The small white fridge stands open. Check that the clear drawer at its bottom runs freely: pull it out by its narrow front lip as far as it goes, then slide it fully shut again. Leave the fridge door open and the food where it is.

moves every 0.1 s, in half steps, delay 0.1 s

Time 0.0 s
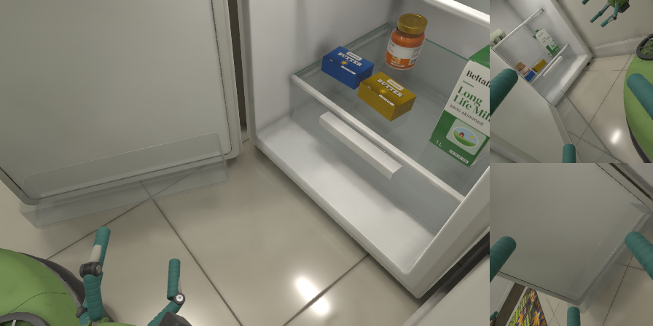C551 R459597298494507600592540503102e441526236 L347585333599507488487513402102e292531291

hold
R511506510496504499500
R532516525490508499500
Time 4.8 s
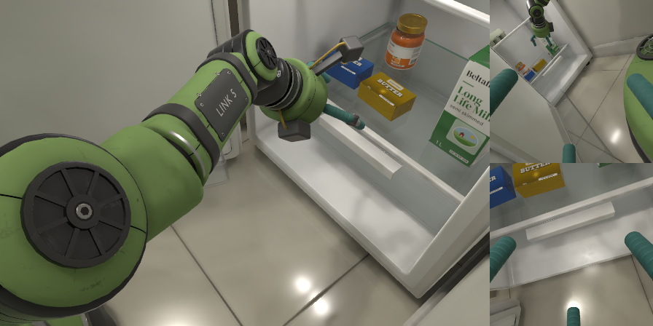C551 R528602359557573538570481431102e470540275 L347585333599507488487513402102e282549278

Re517538487 Le482540485
Re517538487 Le483540488
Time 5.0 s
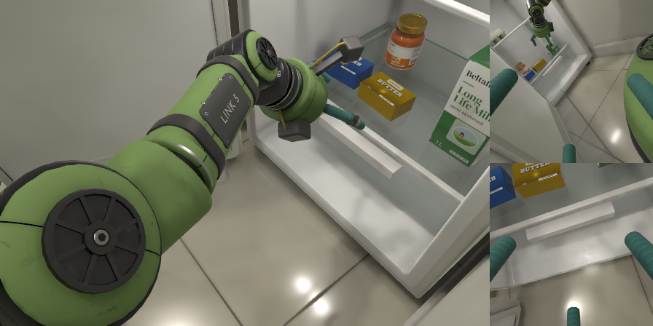C551 R528602359557573538570481431102e472544273 L347585333599507488487513402102e280552277

Re516538489 Le483540488
Re516538491 Le482540490
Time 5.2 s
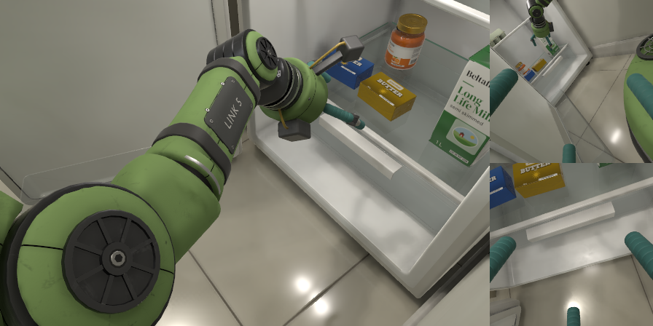C551 R528602359557573538570481431102e473547272 L347585333599507488487513402102e278556276

Re516536491 Le482540492
Re517536493 Le484540492
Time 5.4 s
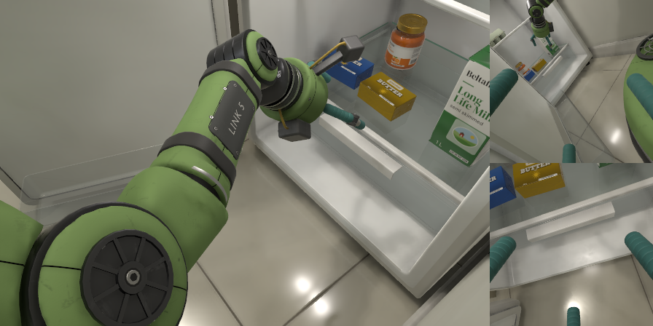C551 R528602359557573538570481431102e475550271 L347585333599507488487513402102e277559275

Re516536495 Le484540492
Re515536494 Le485540495
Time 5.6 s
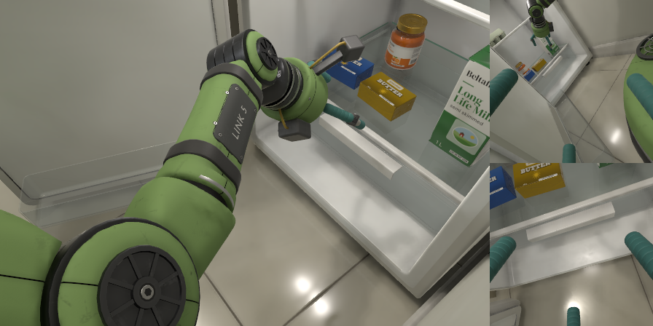C551 R528602359557573538570481431102e476554270 L347585333599507488487513402102e275562274

Re514536496 Le485540495
Re514536496 Le484540497
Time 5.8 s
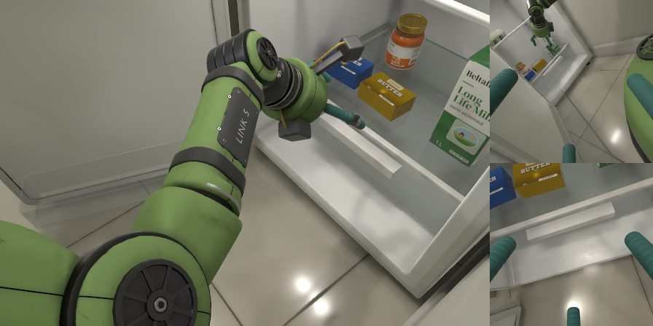C551 R528602359557573538570481431102e477557270 L347585333599507488487513402102e274566273

Re515536499 Le484540499
Re515536499 Le485540499
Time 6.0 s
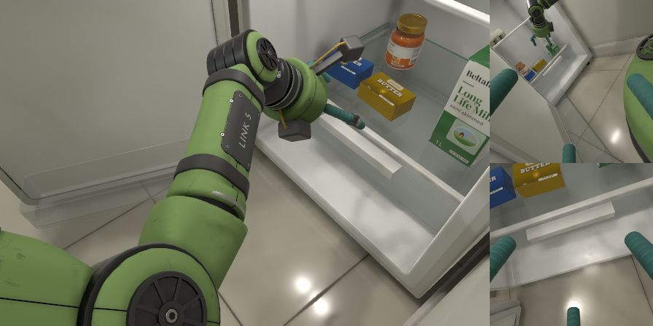C551 R528602359557573538570481431102e479560269 L347585333599507488487513402102e272569273

Re515534501 Le485540499
Re515534501 Le487540502
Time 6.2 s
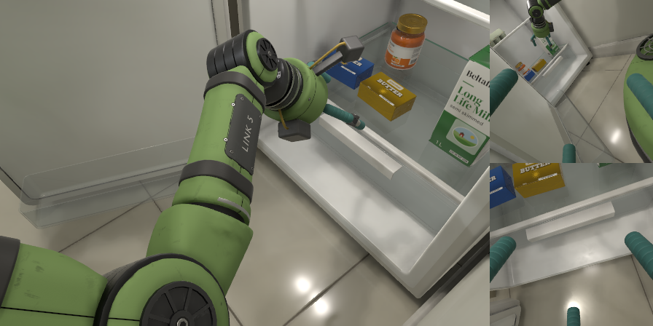C551 R528602359557573538570481431102e480563269 L347585333599507488487513402102e271573273

Re514534503 Le487540502
Re514534503 Le486540504
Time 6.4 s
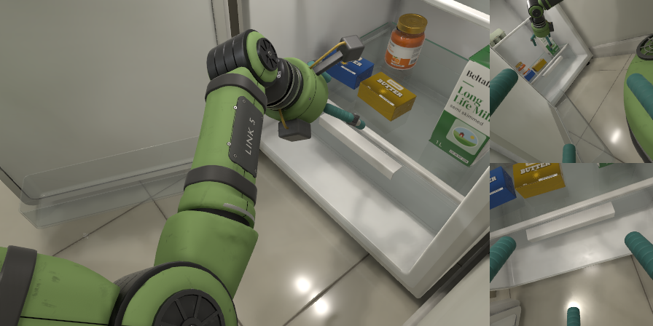C551 R528602359557573538570481431102e481566269 L347585333599507488487513402102e270576273

Re513534504 Le486540504
Re513534504 Le487542506
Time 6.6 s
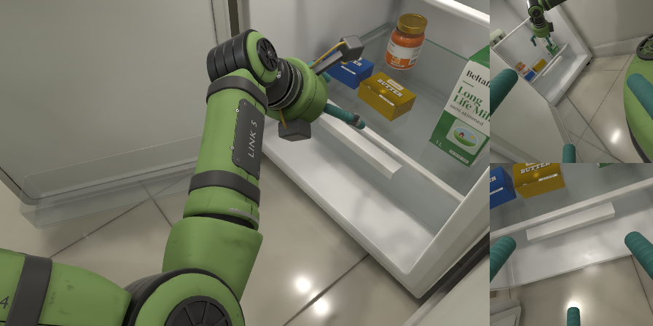C551 R528602359557573538570481431102e482569269 L347585333599507488487513402102e268580273

R500502500e513534506 Le487542506
Re511530506 Le489538507
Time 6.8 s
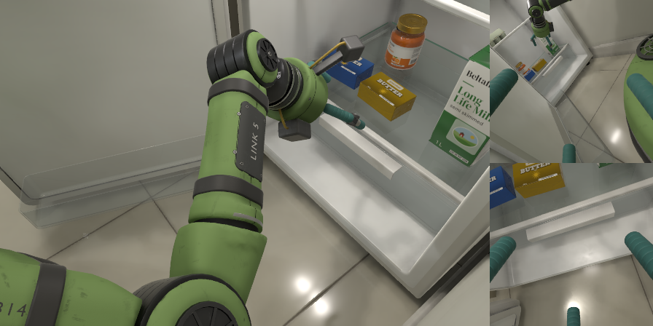C551 R528602359557573538570481431102e483572269 L347585333599507488487513402102e267583274

Re511526506 Le489532507
Re509522505 Le492528506
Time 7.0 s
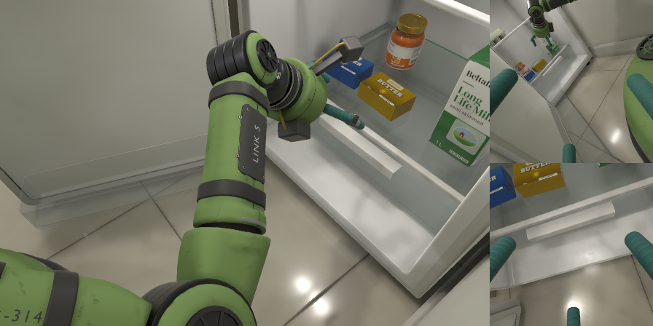C551 R528602359557573538570481431102e484575270 L347585333599507488487513402102e266587274

Re507520504 L500502500e494526506
Re507518504 Le494522504
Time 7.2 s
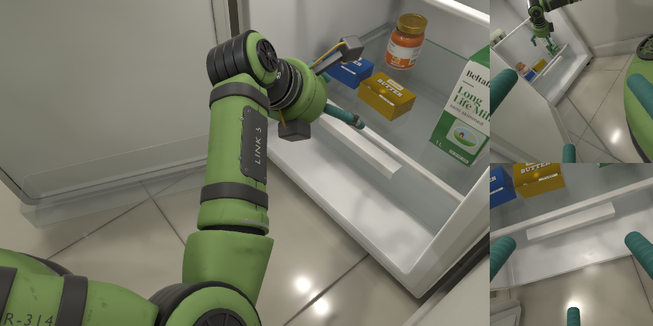C551 R528602359557573538570481431102e485577270 L347585333599507488487513402102e265589275

Re505514504 Le494520504
hold
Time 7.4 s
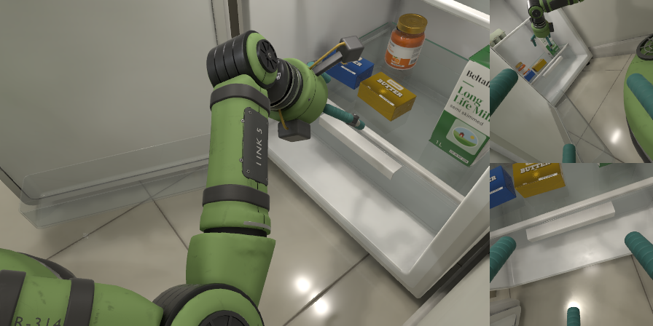C551 R528602359557573538570481431102e486579270 L347585333599507488487513402102e265591275

Re503510503 Le497514503
hold
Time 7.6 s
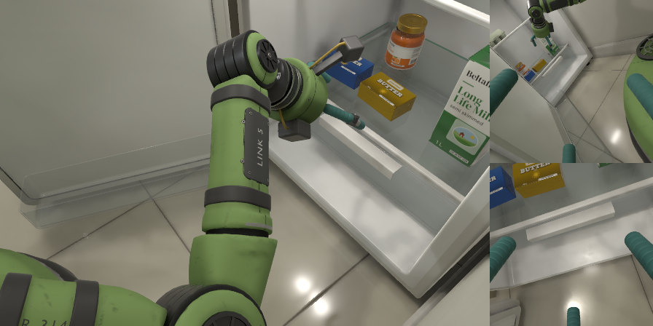C551 R528602359557573538570481431102e486580270 L347585333599507488487513402102e264593276

Re503510503 Le497512503
hold
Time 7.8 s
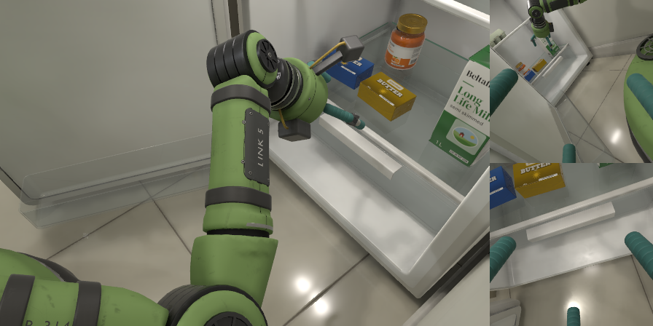C551 R528602359557573538570481431102e487581271 L347585333599507488487513402102e264594276

hold
hold
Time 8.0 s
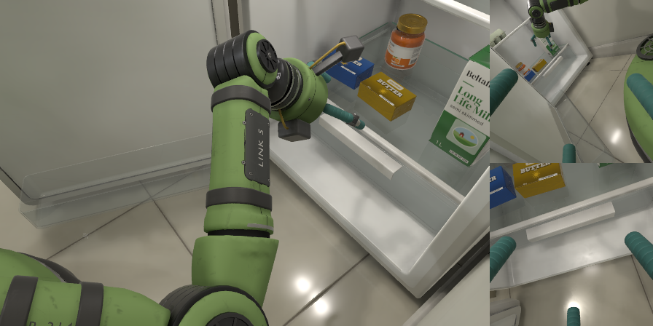C551 R528602359557573538570481431102e487581271 L347585333599507488487513402102e264594276

hold
hold
R503520505503500492460
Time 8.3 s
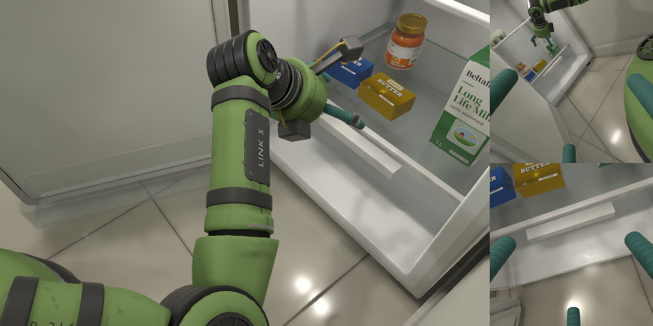C551 R528602359557573538570481431102e487581271 L347585333599507488487513402102e264594276

R507540511504498482500
R511568516506494470500
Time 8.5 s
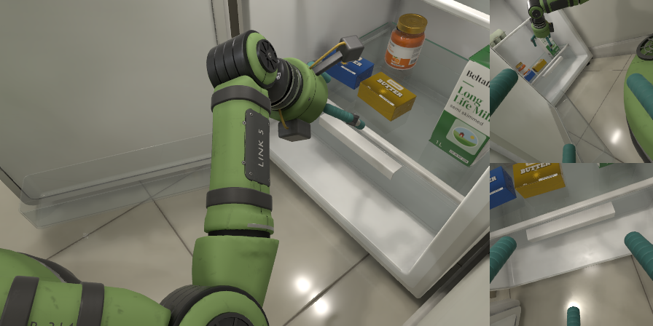C551 R528602359558572539570481431098e487581271 L347585333599507488487513402102e264594276

R516584520508492463500
R519594525510490457500
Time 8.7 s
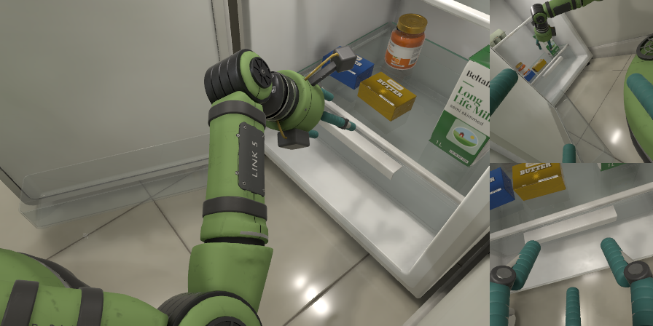C551 R529607360563567540569477431062e485584270 L347585333599507488487513402102e264594276

R524600529509490454500e449560506
R533600534509490454500
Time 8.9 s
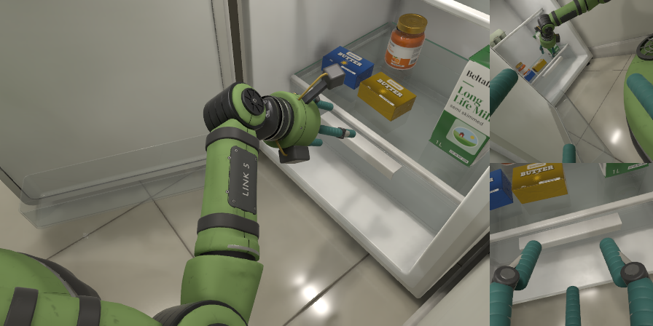C551 R531615363569558544567470432062e482588268 L347585333599507488487513402102e264594276

R543598542509490454500
R551588544510492459500
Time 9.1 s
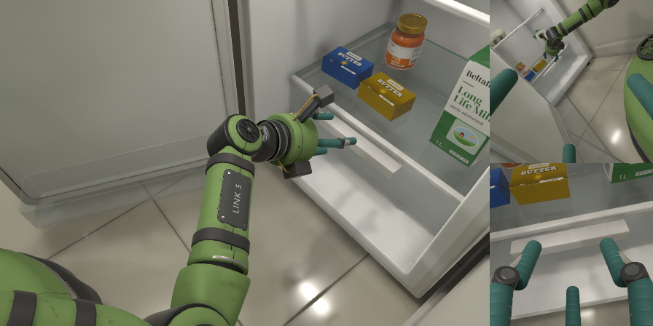C551 R534624365575547547565463433062e478593270 L347585333599507488487513402102e264594276

R552574547507492466500
R547554541505494479500
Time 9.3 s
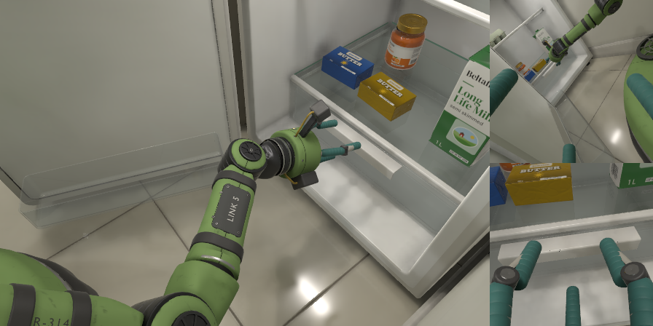C551 R539632369579535550561456434062e473597275 L347585333599507488487513402102e264594276

R541536535502496488500
R532522525
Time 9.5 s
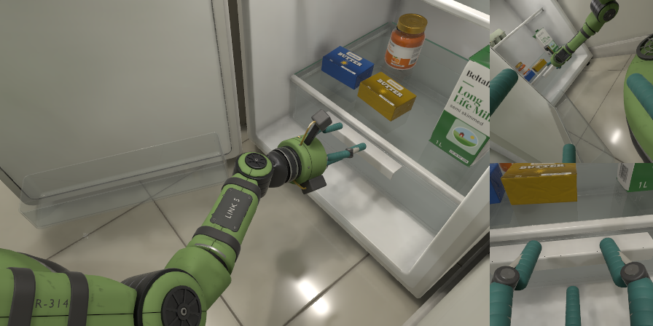C551 R543637373581527552558453434062e469599283 L347585333599507488487513402102e264594276

R526512517
hold
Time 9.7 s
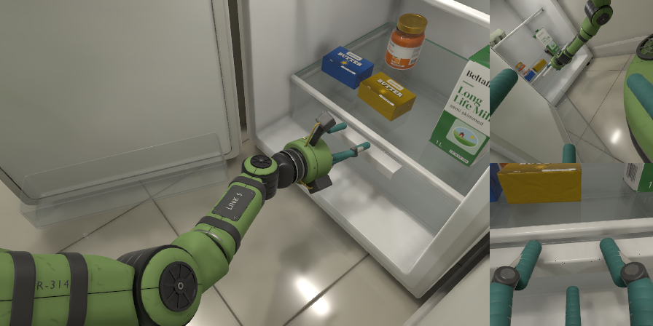C551 R546640376581525553558452434062e468598290 L347585333599507488487513402102e264594276

R507502504
hold
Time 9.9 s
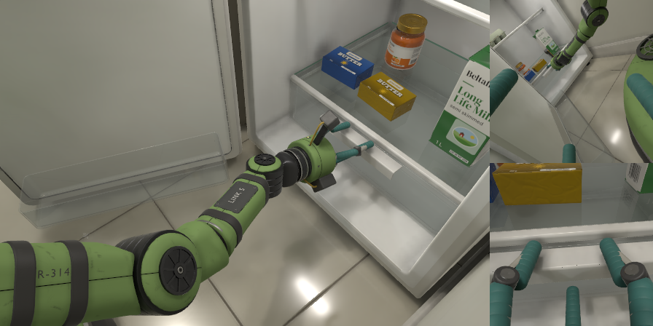C551 R548640377581525553558452434062e468596293 L347585333599507488487513402102e264594276

hold
hold
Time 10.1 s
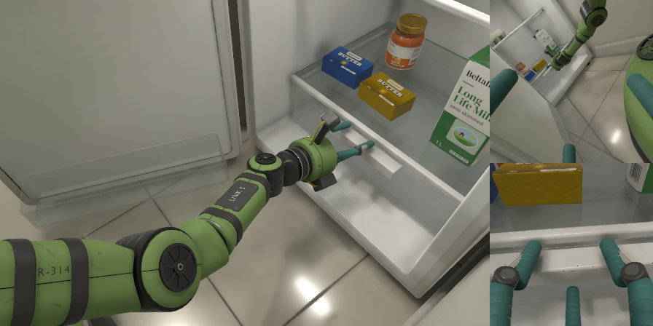C551 R548640377581526553558452434062e468596293 L347585333599507488487513402102e264594276

R500500500500500500460
R500500500500500500460
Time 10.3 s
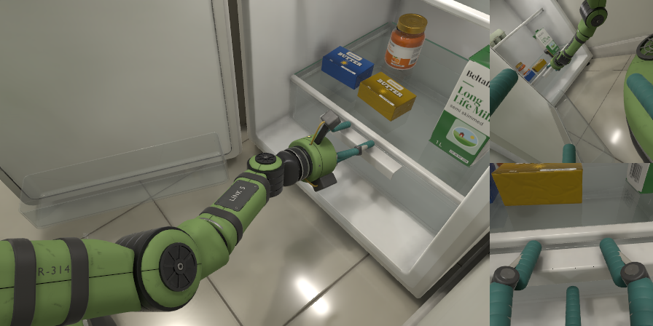C551 R548640377581526553558452434062e468596293 L347585333599507488487513402102e264594276

R500500500500500500460
R501500498500500500460
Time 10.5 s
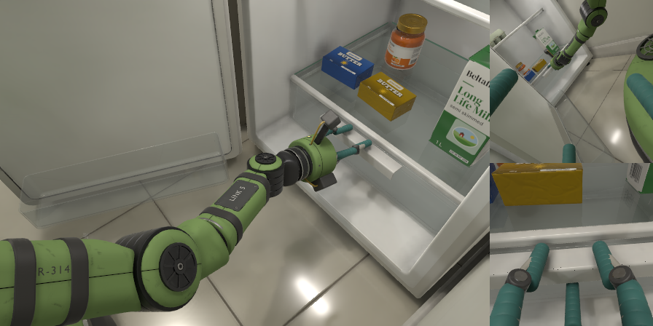C551 R548641377581526553558452435040e468596293 L347585333599507488487513402102e264594276

R502496501500500500490
R502498501500500500490
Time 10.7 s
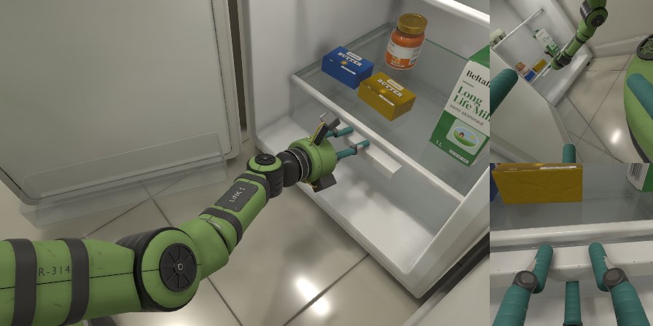C551 R548641377581525553558452434040e468596293 L347585333599507488487513402102e264594276

R499498497500500500490
R489498490
R472498478
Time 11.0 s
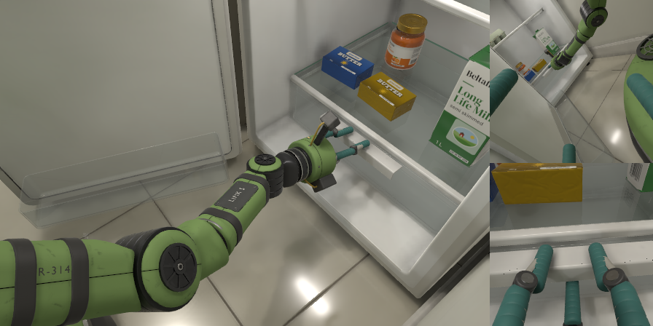C551 R548641377581525553558452434040e468596293 L347585333599507488487513402102e264594276

R448498459
R424498443
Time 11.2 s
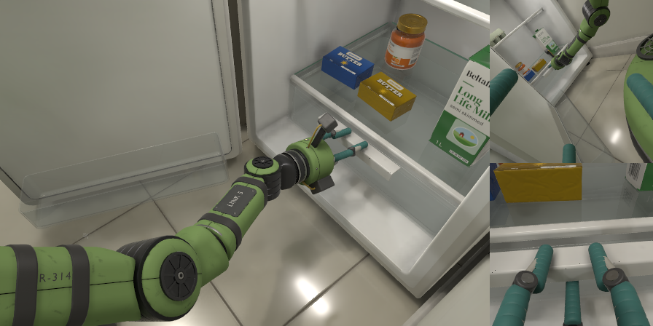C551 R546641375581525553558452434039e468597291 L347585333599507488487513402102e264594276

R407498431
R404498428
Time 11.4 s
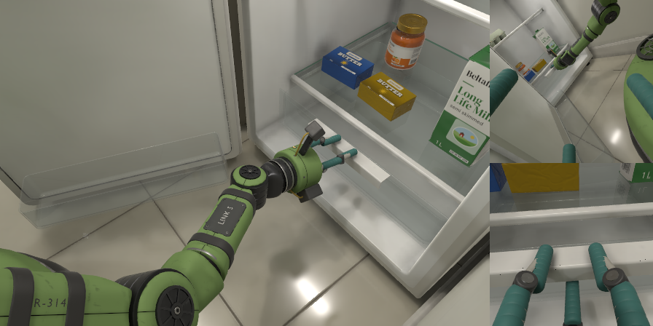C551 R538641370581525553558452434039e467601282 L347585333599507488487513402102e264594276

R402498427e476522395
R402498427e471518404
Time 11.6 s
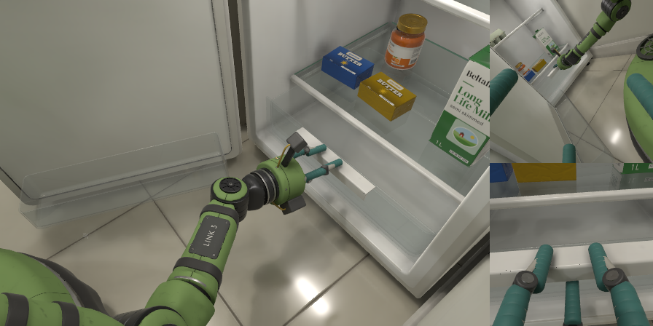C551 R530641364581525553558452434039e466603272 L347585333599507488487513402102e264594276

R411498432e470512414
R419498439e472506427
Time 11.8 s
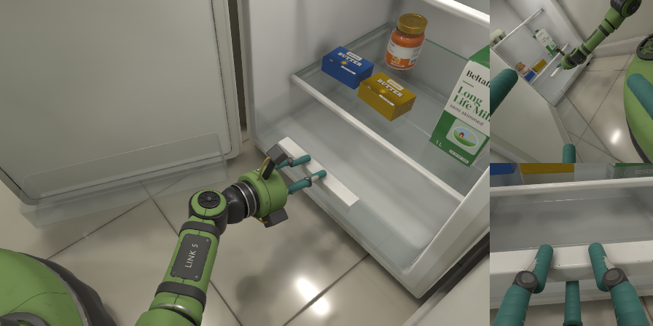C551 R522641358581525553558452434039e463605264 L347585333599507488487513402102e264594276

R434498451e477504442
R446498459e480502453
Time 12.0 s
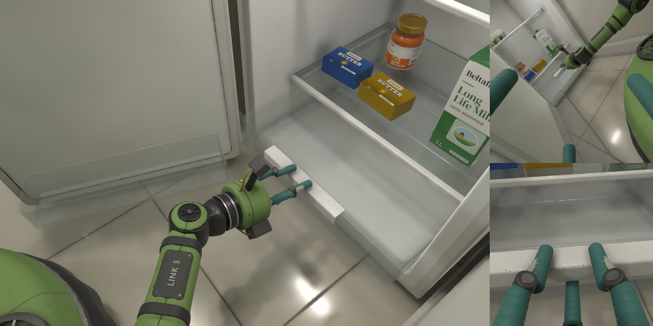C551 R515641352581525553558452434039e461606257 L347585333599507488487513402102e264594276

R460498468
R468498475
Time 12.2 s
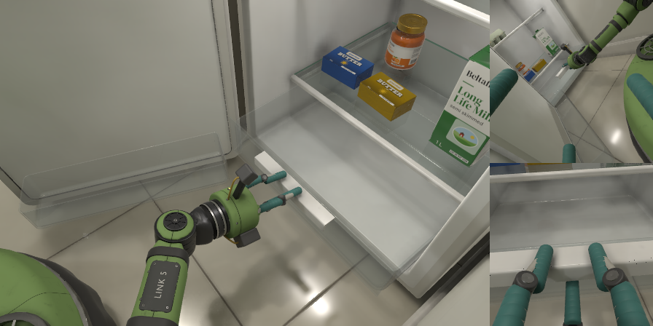C551 R510641349581525553558452434039e459606253 L347585333599507488487513402102e264594276

R477498482
R482498485
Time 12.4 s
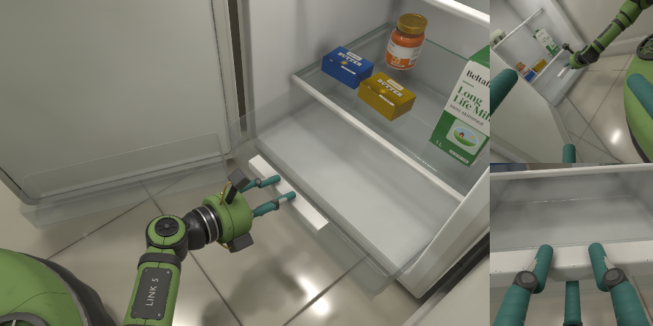C551 R508641347581525553558452434039e457606250 L347585333599507488487513402102e264594276

R489498490
hold
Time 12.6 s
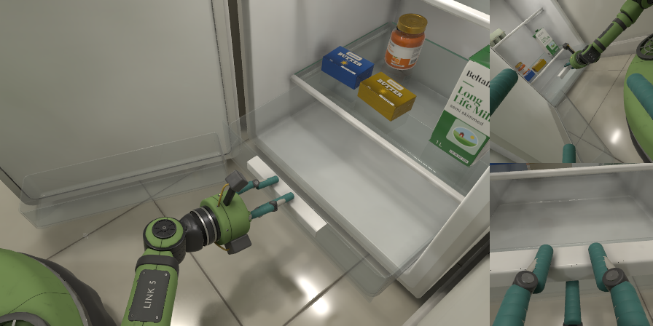C551 R507641347581524553558452434039e457606250 L347585333599507488487513402102e264594276

hold
R508498503
R528498518
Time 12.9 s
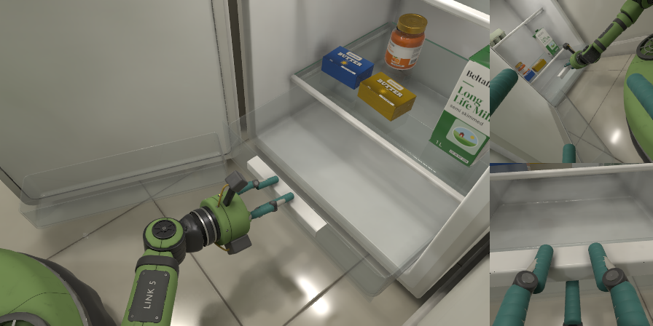C551 R507641347581524553558452434039e457606250 L347585333599507488487513402102e264594276

R556498540
R583498560
